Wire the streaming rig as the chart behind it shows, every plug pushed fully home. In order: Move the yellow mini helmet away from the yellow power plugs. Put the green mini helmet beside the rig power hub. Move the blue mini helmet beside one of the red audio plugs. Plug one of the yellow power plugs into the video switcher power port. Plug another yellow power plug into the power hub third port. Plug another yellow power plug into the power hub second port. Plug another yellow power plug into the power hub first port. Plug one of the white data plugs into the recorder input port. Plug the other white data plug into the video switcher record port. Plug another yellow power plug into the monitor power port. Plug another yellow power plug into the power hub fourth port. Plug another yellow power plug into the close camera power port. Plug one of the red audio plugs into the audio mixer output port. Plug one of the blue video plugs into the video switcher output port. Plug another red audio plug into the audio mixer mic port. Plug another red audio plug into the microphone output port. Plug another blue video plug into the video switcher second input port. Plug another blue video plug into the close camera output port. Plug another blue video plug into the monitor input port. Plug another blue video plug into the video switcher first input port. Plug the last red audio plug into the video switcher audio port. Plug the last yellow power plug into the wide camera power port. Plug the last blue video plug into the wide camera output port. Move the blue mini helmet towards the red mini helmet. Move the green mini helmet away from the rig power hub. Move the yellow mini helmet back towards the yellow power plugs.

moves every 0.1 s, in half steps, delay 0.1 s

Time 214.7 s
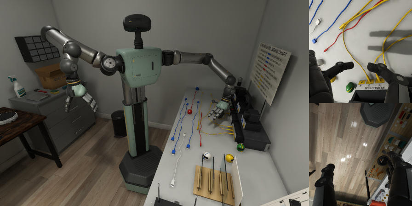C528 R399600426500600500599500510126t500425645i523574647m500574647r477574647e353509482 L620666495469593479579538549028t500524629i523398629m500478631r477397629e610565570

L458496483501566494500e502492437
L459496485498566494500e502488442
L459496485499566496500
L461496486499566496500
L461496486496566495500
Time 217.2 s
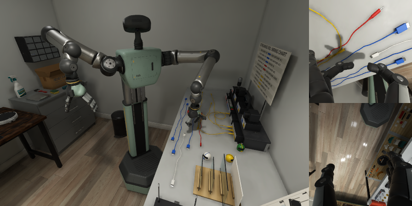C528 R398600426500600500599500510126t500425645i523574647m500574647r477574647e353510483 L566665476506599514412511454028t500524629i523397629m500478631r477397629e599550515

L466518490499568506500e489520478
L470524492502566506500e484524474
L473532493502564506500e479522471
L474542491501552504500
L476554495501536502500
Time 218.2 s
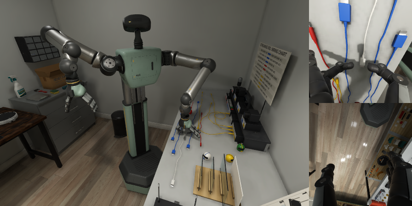C528 R398600425500600500599500510126t500425645i523574647m500574647r477574647e353509483 L552683471508599510406505533028t500524629i523397629m500478631r477397629e589562501

hold
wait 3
L502500503
hold
hold
hold
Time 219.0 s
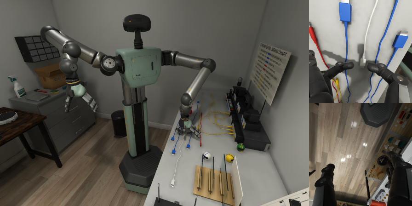C528 R398600426500600500599500510126t500425645i523574647m500574647r477574647e353509483 L553683471508599509406505532028t500524629i523397629m500478631r477397629e589562502

L500510510
L499522516
L499530516
L500530510
L499526508
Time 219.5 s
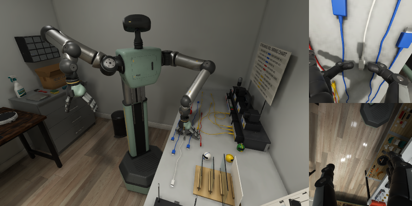C528 R398600426500600500599500510126t500425645i523574647m500574647r477574647e353509483 L552688474508599509405505532028t500524629i523397629m500478631r477397629e589565502

L501518504
L501510502
Lt500500501
hold
hold
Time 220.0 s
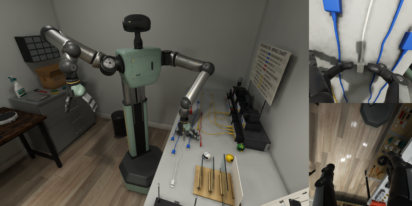C528 R398600426500600500599500510126t500425645i523574647m500574647r477574647e353509483 L552691474508599509406504532028t500523628i523397629m500478631r477397629e589568502

Lt500498501m500504500
Lt500496501m500505500
Lm500505500
Lm500505500
Lt500497501m500505500
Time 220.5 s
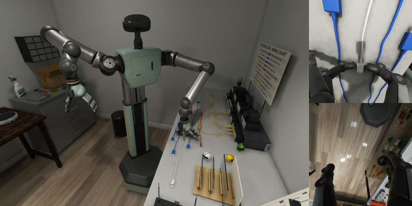C528 R398600426500600500599500510126t500425645i523574647m500574647r477574647e353509483 L552691474507599509406504533021t500522628i523397629m500483631r477397629e589568502

Lt500497501m500505500
Lt500497501m500505500
Lt500496501m500505500
Lt500496501m500505500
Lt500496499i500501501m500507496r500501501
L502506503499500498500t500487493i500505505m500520486r500503503
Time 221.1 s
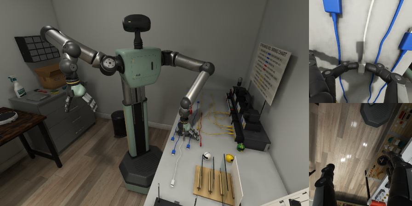C528 R398600426500600500599500510126t500425645i523574647m500574647r477574647e353509483 L552691474508599509406504532012t500519628i523397629m500489631r477397629e589568502

Lt500479487i500506505m500530474r500506505
L504500502t500478486i500506505m500532472r500507506
L504492502i500506505r500507505
L502482503t500478486i500506505m500533471r500506505
L500472503t500477485i500507505m500534470r500507505
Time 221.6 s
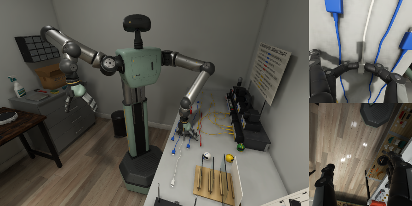C528 R398600425500600500599500510126t500425645i523574647m500574647r477574647e353509483 L552690474508599509406505533010t500517628i523404635m500490631r477405636e589568502

L500464503m500534469r500507504
L500460503
L500468500t500478484i500504503r500505503
L501484502i500505503r500507504
hold
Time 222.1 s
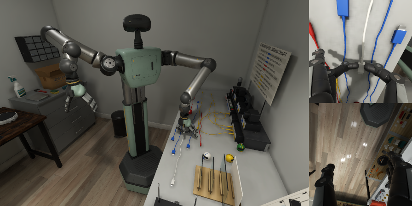C528 R398600426500600500599500510126t500425645i523574647m500574647r477574647e353509483 L552682474508599509406505533010t500517629i523411640m500489632r477414641e591562503

L501500502i500501500r500504502
Li500501500r500502501
Li500486490r500487492
Li500482487r500480486
Li500483487r500481486
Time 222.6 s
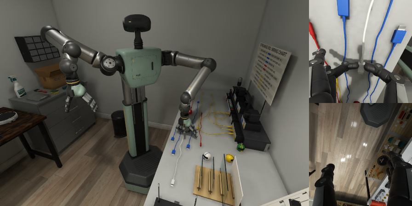C528 R398600426500600500599500510126t500425645i523574647m500574647r477574647e353509483 L552682474508599509406505533010t500517629i523409638m500489632r477413641e591562503

Lr500487490
hold
hold
hold
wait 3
L497472492500496500500
